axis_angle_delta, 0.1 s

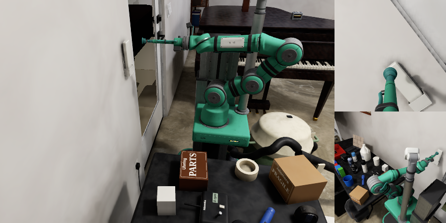R 51 -395 1236, 4 -100 2, -87 -4 -50, 40. Camera 1201 -44 1596, -82 -16 -55, -18 98 -2

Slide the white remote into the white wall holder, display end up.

position: 0.0 -0.2 0.0
